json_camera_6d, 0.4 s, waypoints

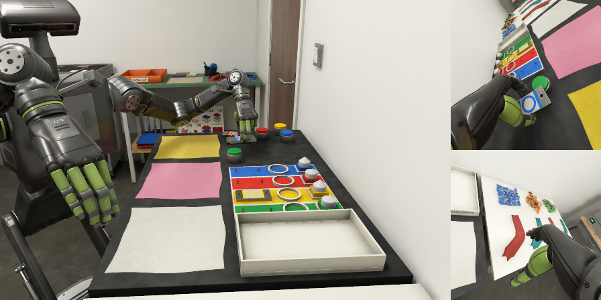R -215 78 509, 2 92 39, 77 23 -60, 96, tips 15 -12 123, 21 106 124, 4 106 125, -13 107 122, -28 104 102. L 64 -50 1208, 2 93 36, -22 -35 91, 45, tips 15 -15 124, 24 -75 125, 6 -75 125, -10 -42 56, -22 -42 51. Base. Camera 494, -2 -92 -38
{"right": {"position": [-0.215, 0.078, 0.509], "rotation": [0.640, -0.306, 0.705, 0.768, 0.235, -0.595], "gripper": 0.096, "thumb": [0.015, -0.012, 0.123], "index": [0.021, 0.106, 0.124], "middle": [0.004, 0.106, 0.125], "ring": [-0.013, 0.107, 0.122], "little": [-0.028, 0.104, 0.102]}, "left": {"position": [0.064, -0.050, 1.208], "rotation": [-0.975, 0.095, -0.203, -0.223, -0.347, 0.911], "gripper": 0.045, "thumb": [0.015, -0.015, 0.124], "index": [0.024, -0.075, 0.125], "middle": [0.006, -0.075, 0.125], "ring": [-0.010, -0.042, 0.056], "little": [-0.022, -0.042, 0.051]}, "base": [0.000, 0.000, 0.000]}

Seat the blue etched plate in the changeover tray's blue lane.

{"right": {"position": [-0.215, 0.078, 0.509], "rotation": [0.639, -0.307, 0.705, 0.769, 0.234, -0.595], "gripper": 0.096, "thumb": [0.015, -0.012, 0.123], "index": [0.021, 0.106, 0.124], "middle": [0.004, 0.106, 0.125], "ring": [-0.013, 0.107, 0.122], "little": [-0.028, 0.104, 0.102]}, "left": {"position": [0.064, -0.027, 1.153], "rotation": [-0.987, 0.074, -0.141, -0.158, -0.349, 0.924], "gripper": 0.030, "thumb": [0.016, -0.036, 0.120], "index": [0.023, -0.065, 0.123], "middle": [0.006, -0.064, 0.122], "ring": [-0.010, -0.042, 0.057], "little": [-0.021, -0.042, 0.051]}, "base": [0.000, 0.000, 0.000]}
